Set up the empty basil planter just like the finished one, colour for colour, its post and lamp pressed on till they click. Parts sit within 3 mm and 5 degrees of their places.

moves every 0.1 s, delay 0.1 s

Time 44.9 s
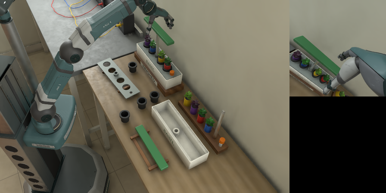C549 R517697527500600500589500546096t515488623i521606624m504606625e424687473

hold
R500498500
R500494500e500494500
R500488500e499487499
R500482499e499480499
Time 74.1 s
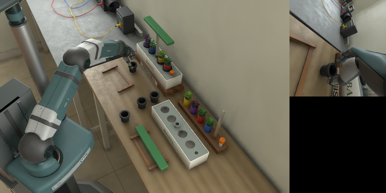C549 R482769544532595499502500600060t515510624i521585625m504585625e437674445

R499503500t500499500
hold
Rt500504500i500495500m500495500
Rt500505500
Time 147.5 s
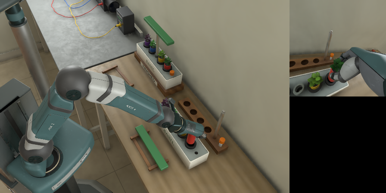C549 R551743410510593535596499474028t516525624i521567626m504569625e450639383

R500501500
hold
hold
hold
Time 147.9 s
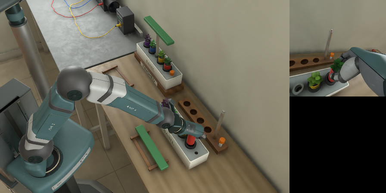C549 R551744410510593535596500474028t515524624i521567625m504569625e451639384

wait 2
R500503499502502499500
R501506499503503498500
R501511499503503498500
R500514500
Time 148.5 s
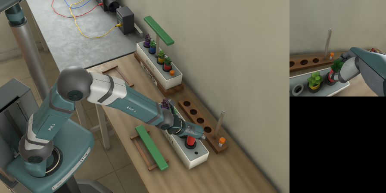C549 R551745410513592537596499471028t515524624i521567625m504569625e452640384

R499519500
R500523500
R500522500
R500517500
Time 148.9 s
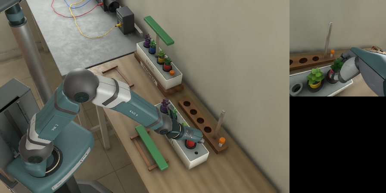C549 R551754410513592538595499470028t515524624i521567625m504569625e457644385

R499509499
hold
hold
hold
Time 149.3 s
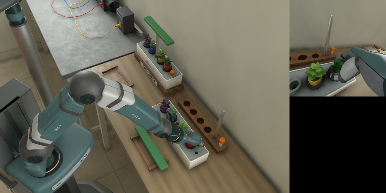C549 R551757410513592538595498470028t515524624i521567625m504569625e458645385

Rt501504499i500497499
R500500500t499500500i500499500m500499500
Rt500498500i500502500m500502500
Rt500496500i500504500m500505500
Rt501495500i500508500m500507500
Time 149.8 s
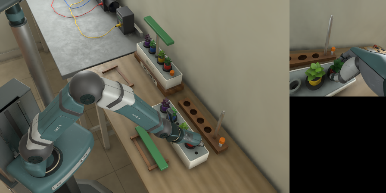C549 R551757410513592538595498470033t514522624i521569625m504570625e458645385

Rm500504500
Rt500498500i500504500
hold
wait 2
R500492500
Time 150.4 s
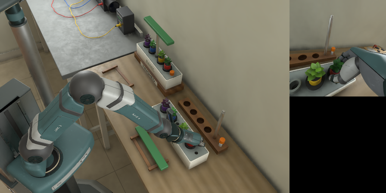C549 R551757410513592538595498470042t515518624i521575626m504575625e458645385

R500483500
R500478500
R500477500
R501476500
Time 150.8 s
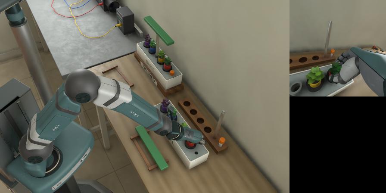C549 R551749410513592538595498470042t515518624i521575626m504575625e454641384

R503477501498498500500
R515479503495495500500
R529482506492492501500
R542489508490490502500
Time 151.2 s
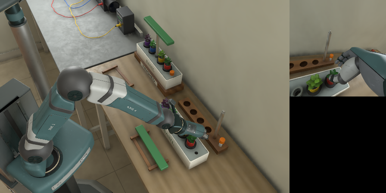C549 R555741411511593534597497475042t515518624i521575626m504575625e453641384

R548497508490489502500t500501500
R550503508490489501500
R548508508491489501500
R542516507491489501500
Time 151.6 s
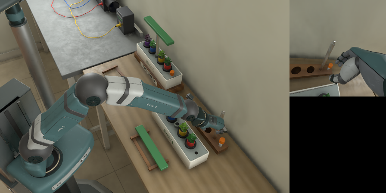C549 R575740414504598521600498491041t515519624i521575626m504575625e468654387

R534523506491489501500
R521523504493491500500
R509519502496494500500
R502511500498497500500
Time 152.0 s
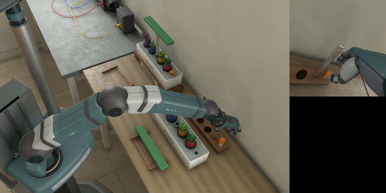C549 R587750416499600510600500506041t515519624i521575626m504575625e477667389

R501506500
hold
hold
hold
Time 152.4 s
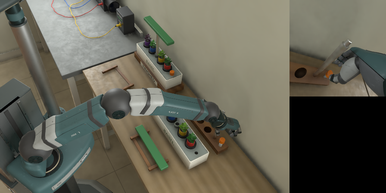C549 R587752416499600509600500507041t515519624i521575626m504575625e478669389

R500500499
hold
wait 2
R500508500t500503500i500498500
R500517499t500507499i500495499m500498500
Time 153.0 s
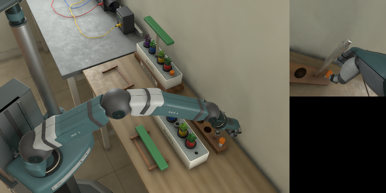C549 R588753415499600509600500507040t515520624i521575626m504575625e478669389

R501522499t500501500i500499500m500499500
R500521499t500504500i500497500m500498500
R500518500500499499500t500499500i500500501m500500501
R499516500t500504500i500497500m500499500
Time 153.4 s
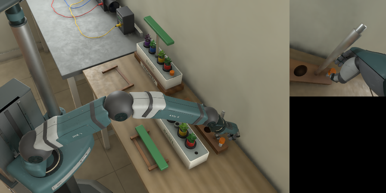C549 R588760415499600509600500507034t515523624i521572625m504573625e480673389

R500509500500500500500t500501500i500499500
Rt500505499i500496499m500498499
Rt500499500i500499500m500497500
Rt500503500i500495500m500496500
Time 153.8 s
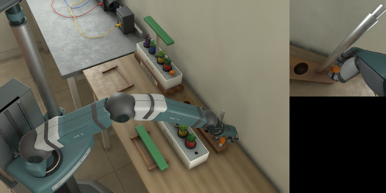C549 R588764415499600509600500508028t515527624i521568625m504571625e481674390

Rm500496500
Ri500495500m500495500
Rt500503500i500495500m500496500
Rt500503500i500495500m500496500
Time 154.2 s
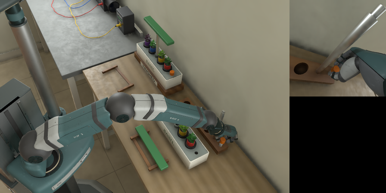C549 R588764415499600509600500508022t515528624i521564626m504566625e481674390

Rt500498500i500499500m500496500
Rt500498500m500496500
Rm500496500
Rm500495500
